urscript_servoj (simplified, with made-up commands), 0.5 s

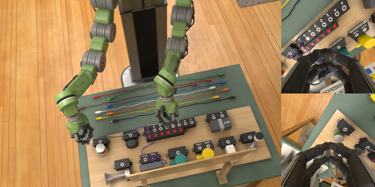R joints 24 35 37 48 137 136 -20, 652 -416 204, 27 3 -96, -59 79 -14, 0, tips 18 -3 145, 18 6 145, -18 7 146, -18 -8 146. L joints -24 39 25 60 121 139 19, 652 -29 202, 28 -2 -96, 61 78 16, 0, tips 18 3 146, 18 -6 148, -18 -9 147, -18 6 147. Torso joints 692. Base. Camera 1219 -164 1496, -49 3 -87, 19 98 -8
right: servoj([0.4216, 0.6148, 0.6482, 0.8458, 2.3940, 2.3753, -0.3443])
right: rq_move(255)
right: set_thumb([0.018, -0.003, 0.145])
right: set_index([0.018, 0.006, 0.145])
right: set_middle([-0.018, 0.007, 0.146])
right: set_ring([-0.018, -0.008, 0.146])
left: servoj([-0.4131, 0.6732, 0.4373, 1.0557, 2.1160, 2.4280, 0.3300])
left: rq_move(255)
left: set_thumb([0.018, 0.003, 0.146])
left: set_index([0.018, -0.006, 0.148])
left: set_middle([-0.018, -0.009, 0.147])
left: set_ring([-0.018, 0.006, 0.147])
set_torso([0.692])
set_base([0.000, 0.000, 0.0000])

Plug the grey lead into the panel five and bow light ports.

right: servoj([0.4631, 0.4526, 0.6099, 1.1051, 2.6825, 2.2989, -0.0115])
right: rq_move(254)
right: set_thumb([0.018, 0.027, 0.123])
right: set_index([0.018, -0.038, 0.109])
right: set_middle([-0.018, -0.038, 0.108])
right: set_ring([-0.018, 0.038, 0.108])
left: servoj([-0.4641, 0.5724, 0.3219, 1.3215, 2.3851, 2.1378, 0.8536])
left: set_thumb([0.018, -0.031, 0.120])
left: set_index([0.018, 0.043, 0.105])
left: set_middle([-0.018, 0.039, 0.107])
left: set_ring([-0.018, -0.041, 0.107])
set_base([0.000, 0.000, -0.0001])
